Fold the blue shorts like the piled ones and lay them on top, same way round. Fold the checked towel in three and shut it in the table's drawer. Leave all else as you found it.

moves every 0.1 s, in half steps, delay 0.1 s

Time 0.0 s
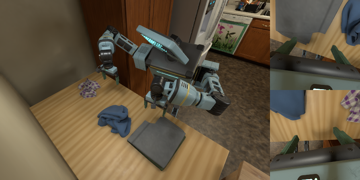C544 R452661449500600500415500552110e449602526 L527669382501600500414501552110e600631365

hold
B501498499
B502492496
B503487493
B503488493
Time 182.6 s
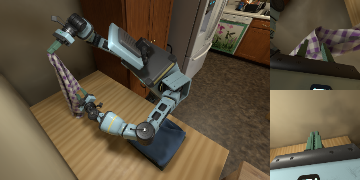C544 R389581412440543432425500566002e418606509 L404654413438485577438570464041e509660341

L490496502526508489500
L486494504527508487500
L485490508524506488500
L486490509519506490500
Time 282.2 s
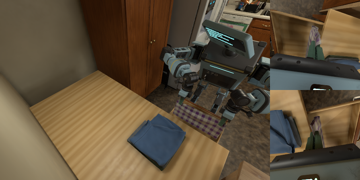C544 R578686412490599489565515574003e559631491 L629687367490599488435485426003e711639368

R499538502500498500500 L500538500e501514498
R501540503501496498500 L500540500e498512499
R501540503 L500540500502500501500e501516498
R499538502501498498500 L502540501503500499500
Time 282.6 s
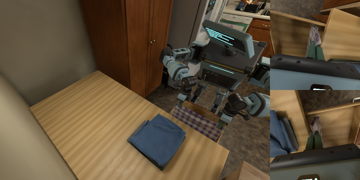C544 R578694412491599489564514576003e558635491 L629695367490599488435485426003e711642368

R501538503503498499500 L501538503
R504534505502496501500 L502534505
R509536509500494500500e497512501 L509534509
R514534516500494500500e494506511 L513532514
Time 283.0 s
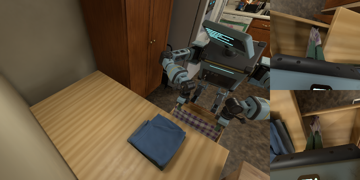C544 R579702413491599490562513578003e558640491 L629703368491599489435486426003e711646367

R517530520500494500500 L517532518
R518528521500494500500 L517528518
R520532522500494500500 L520532522500500500500
R518526521500494500500 L518528521
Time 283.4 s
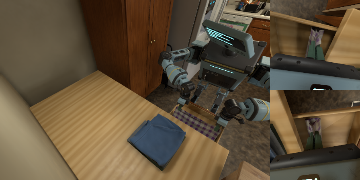C544 R582709417492599489558514580003e557642492 L633710372490599489435486426003e714649367

R520526522500494500500 L520528522
R520526522498494499500 L520526522
R521526525498496499500 L520526522499500502500
R519524524499496502500 L520524522
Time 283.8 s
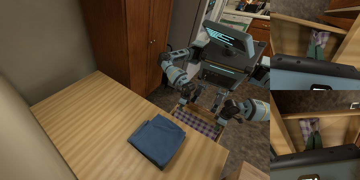C544 R586715422492599488555514582003e555645495 L637716377490599489435485426003e717653366

R520526522499496502500 L520524522
R520526522500494500500 L520528522
R520528522e497508505 L520528522498500499500
R520528522499496502500e498506504 L519526519497500501500
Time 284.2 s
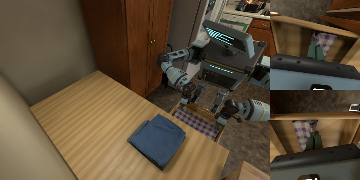C544 R591721427492599487552515584003e555648497 L642722382489599488435484426003e720656366

R520526522499496502500 L519528519
R518526521500496500500 L520528522
R518526521500496500500 L518526521
R513522518 L514522516499500502500
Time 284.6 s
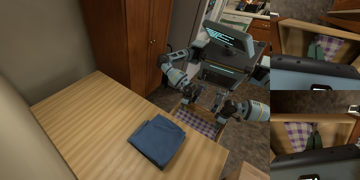C544 R595727432492599486550516585003e554650497 L646728386489599487435483426003e722659366

R510516512498498499500 L510516512
R505508507 L506508506
R501502503500498500500
R500500500
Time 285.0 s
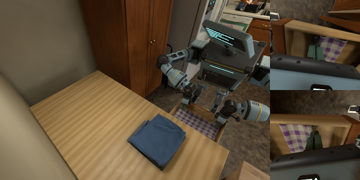C544 R597730434492599485548517586003e554653498 L648731389488598487435482426003e724661367

hold
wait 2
R504502502499500502500 L504502502
R506504506499498502500 L506506506500498500500e498494499
R508506506 L507506508499498497500e499494497
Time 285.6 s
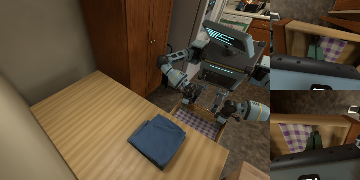C544 R597730434492599485548517586003e554653498 L648731389488598487435482426003e724661367

R506504506 L505504507
L504504505
hold
R500500500500498500500
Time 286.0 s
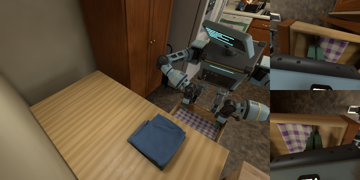C544 R598731435491598485547517586003e554653498 L649732390489599487435483426003e723661366

hold
hold
hold
R500500500499500502529 L500500500500500500529
hold
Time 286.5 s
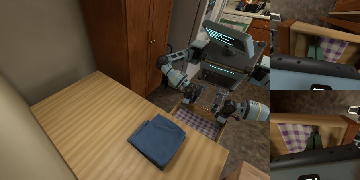C544 R598731435491598485547517587003e554653498 L649732390489599487435483426003e723661366

R502502501500500500500
hold
R500500500
hold
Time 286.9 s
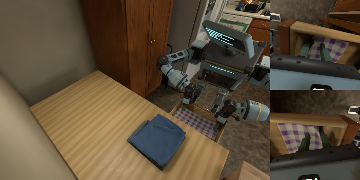C544 R598731435491598485547518587032e554654498 L649732390489599487435483426032e723661366

hold
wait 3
R501488503 L502488501
R503476504e500482500 L503474504
R503462504e499472502 L504462505
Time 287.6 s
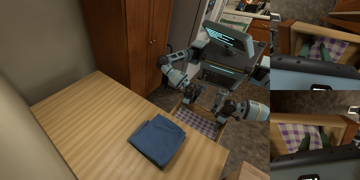C544 R598730435491598485547518587032e554653498 L650731390489599487435483426032e724660366

R503456504501500498500e495470509 L504454505501500503500
R501452503 L503450504
R500450500 L501450503501500498500
R500450500503500499500 L500448500
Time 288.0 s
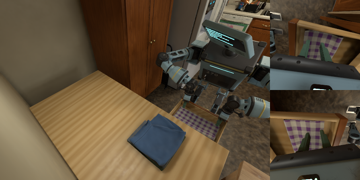C544 R599721436492598485547517587032e553647500 L650721391488598487435482426032e725656366

R498450499 L499448497
R499450497 L499448497503500499500
R499450497 L498452499
R497452496503500499500e500470504 L496454498500500500500
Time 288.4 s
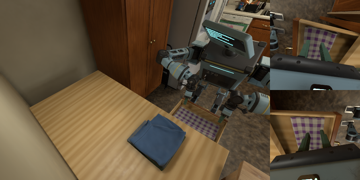C544 R599709436492599486547516587032e553642501 L650710391489599488435484426032e726650366

R496452495e504466505 L496458498
R496450495 L491460500497500501500
R497450494 L487462502496500503500
R497452492501500498500 L481462506495500504500
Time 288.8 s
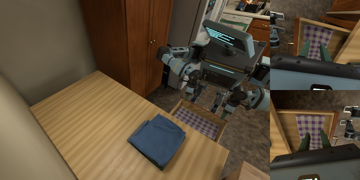C544 R598698435493599487547515587032e554635502 L649700391489599487435483426032e725645366

R497452492 L477464508495500504500
R494450490 L474468511495500504500
R494454490502500501500 L473470513495500504500e469474506
R496462491 L477476510496500503500
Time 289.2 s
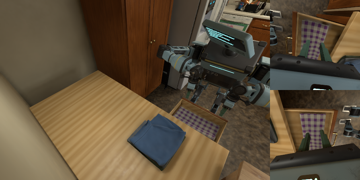C544 R597687433493599487547514587032e555631502 L644692392485598484436478427032e720642366

R498474495 L482484509
R497484496 L491492504499500502500
Re502492501
hold
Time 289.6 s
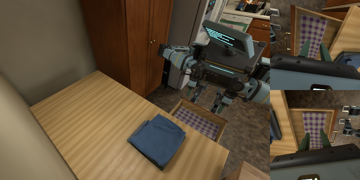C544 R597681432493599488547514587032e556628501 L640689394484597482436476427032e716638367

hold
hold
hold
R498500504501500498517 L503504515497500501497
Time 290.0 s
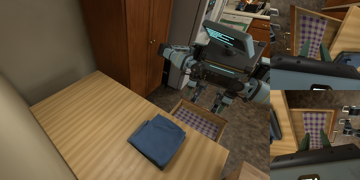C544 R597681432493599488547514587032e556627502 L640689394484597482436476427032e717638367

R496498507 L506510531496500503500
R493496514500498500500 L510516546494500506500
R491494518 L512520554492500507500
R490492519500496500500 L513524557492500507500
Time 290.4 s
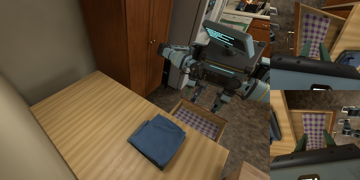C544 R596681434494599488546514588049e555627503 L642691402481596478437471428029e715639367

R489494521 L511528556492500507500
R491496522500496500500 L512530554492500507500
R491496522 L510530553492500507500
R491494525500496500500 L510532550491500509500
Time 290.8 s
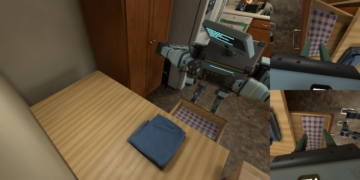C544 R593679439494599488543514589049e553628509 L644697414476593472439463430029e707641369

R491496525500496500500 L508534549490500511500
R491496525500494500500 L509538548488500510500
R490496527500494500500 L508542549487500511500e429522532
R491496529500494500500 L508544549486500513500e417502546
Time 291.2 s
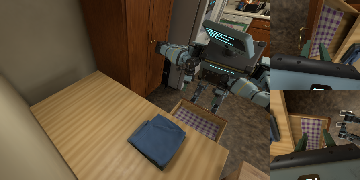C544 R591678444494599487540514591049e552628515 L646705425469588464442453434029e694646373

R490496531500494500500e496500534 L506546548485500512500e407488557
R491496534501492498500e496498537 L505548541485500512500e409488565
R491498534501492498500 L503550533486500513500e416488573
R489500537500492500500 L496552520487500511500e428490573
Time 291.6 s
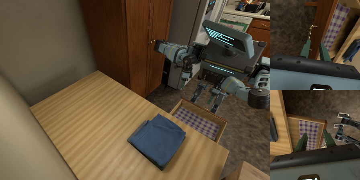C544 R589678452496599487535513593049e551629522 L647716434460580455447439440029e675645385

R486500540500492500500 L488550510487500511500e444506563
R487500534500492500500 L485540499490500511500e469518538
R490500527500492500500 L485530494493500505500
R495500513 L491518495496500503500
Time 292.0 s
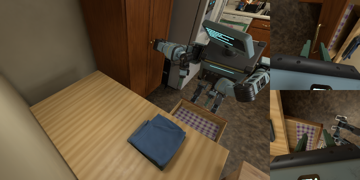C544 R587678459496599486530514595049e550631532 L645725435454572448453430446029e663646398

L496506498
R500500500
hold
hold
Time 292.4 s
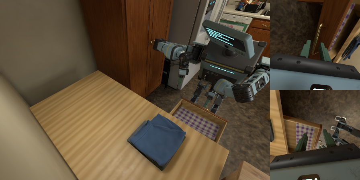C544 R586678460497599487528514595049e550631534 L644727435453571447453429447029e662648399

L496506495
L491512491
L492514489
L492512489
L491512491
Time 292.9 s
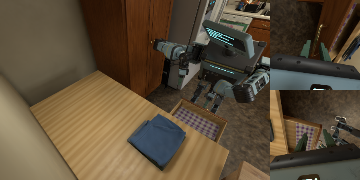C544 R586678460497599487528514595049e550631534 L642729433453571447453429447029e662648398

L491512491
L494508494
hold
hold
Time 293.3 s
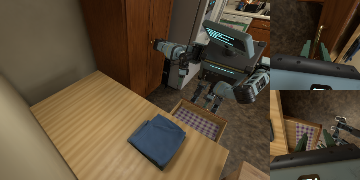C544 R586678460497599487528514595049e550631534 L641731431453571447453429447029e663649397

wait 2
L500500500500500500494
hold
L500500500500500500494
hold
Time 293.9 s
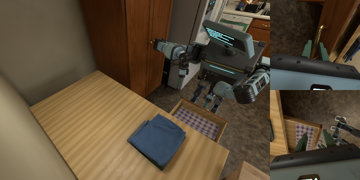C544 R586678460497599487528514595049e550631534 L641731432453571447453429447017e663649398

L500500500500500500494
hold
L500500500500500500497
hold
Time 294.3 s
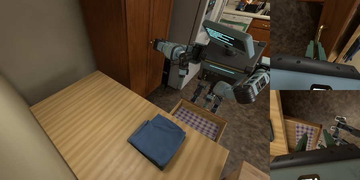C544 R586678460497599487528514595049e550631534 L641731431453571447453429447010e663649398

L500500500500500500497
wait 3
L495500493
L486500484
L476502474
L470502466
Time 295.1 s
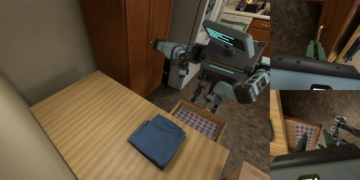C544 R586678461497599487528514595049e550631534 L640731430453571447453429447010e664648397

L469502465
L468502463
L468502463e514482487
L468502463e513484489
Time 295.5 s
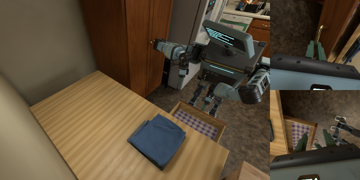C544 R586678461497599487528514595049e550631534 L634731424453571447453430447010e667645393

L468502463500498500500e514488487
L469502465e512486486
L469502465e510490489
L468502463e509490491
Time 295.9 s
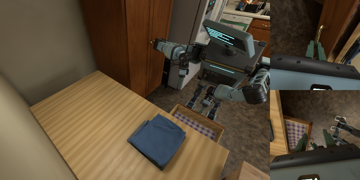C544 R586678461497599487528514595049e550631534 L628731417454571447453430447010e670641390

L468502463
L468502463
L468502463
L469502465
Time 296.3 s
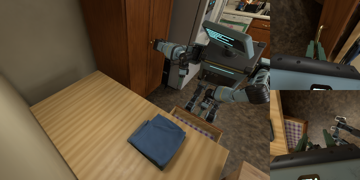C544 R586677461497599487528514595049e550632534 L622731410454571447453430447010e672640389

L469502465
L469502465e504496497
L468502463e504496497
L468504463e505500496
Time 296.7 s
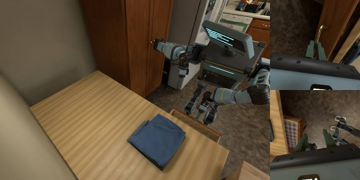C544 R586677460497599487528514595049e550632534 L615731403454571447453430447010e673639387

L469504465e505500496
L470504466e501504498
L469504465e501504498
L470504466e506514492
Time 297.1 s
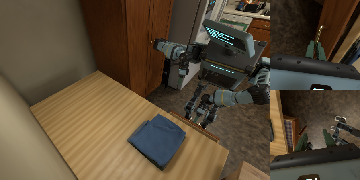C544 R586678461497599487528514595049e550631534 L609731396454571447453430447010e674638387

L469504465e512526486
L469504465
L469504465
L470504466
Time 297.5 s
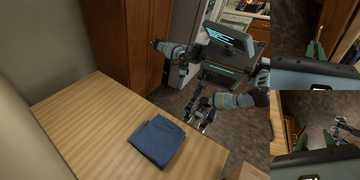C544 R586678460497599487528514595049e550632534 L603731389454571447453430447010e676642385

L476504472
L482504479
hold
hold
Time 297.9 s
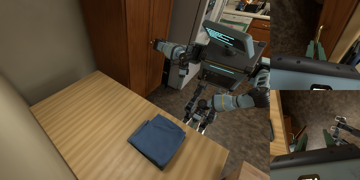C544 R586678461497599487528514595049e550631534 L598731383454571447453430447010e675643385

L497504496
hold
L497504496501500503518
hold
hold
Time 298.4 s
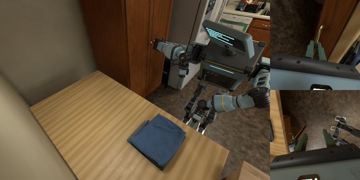C544 R586678461497599487528514595049e550632534 L598731383454571447453429447017e676643385

L500500500500500500500
hold
hold
L508488511
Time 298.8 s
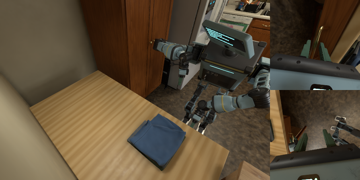C544 R586678460497599487528514595049e550631534 L598732382453571447454429446028e676644385

L515478519
L517472520
L517474518
L517476518498500499500e504476500
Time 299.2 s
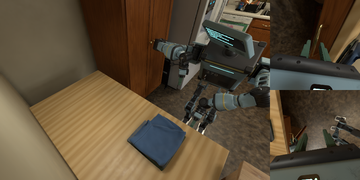C544 R586678460497599487528514595049e550631534 L600728386453571447454429446028e677640384

L516476517e501474503
L510486512
hold
hold
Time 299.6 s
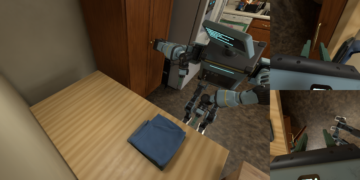C544 R586678461497599487528514595049e550632534 L603723389453571447453429447028e677636384

hold
L510490507504500497540
L521478516505500496540
L532464521505500496540
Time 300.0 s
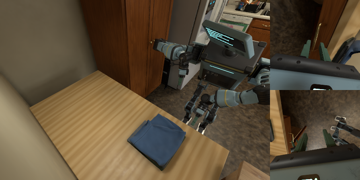C544 R586678460497599487528514595049e550632534 L604723390454571447453430446028e678635384

L538458522506500494535
L541454521508500493500e531448494
L541454521508500493500
L541452517508500493500
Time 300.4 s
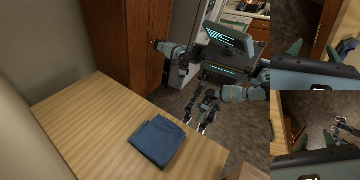C544 R586678460497599487528514595049e550632534 L612714395457576451450435443077e683626383

L540452514509500491500
L539450512507500490500
L536450510506500492500e545482483
L537450508509500491500e551486480
